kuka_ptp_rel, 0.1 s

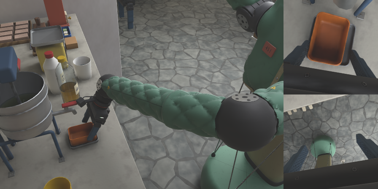R joints -25 134 33 113 127 -76 41, 668 -321 1211, 0 0 -100, 0 -100 0, 110. L joints 98 13 -113 87 67 -64 85, 909 -101 888, 50 2 -87, 2 -100 -1, 90. Torso joints 633. Camera 925 572 1593, -26 -72 -64, -94 34 -1

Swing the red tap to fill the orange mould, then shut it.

L: PTP_REL {A1 0.95, A2 0.49, A3 -0.04, A4 2.17, A5 0.09, A6 -0.70, A7 1.31}
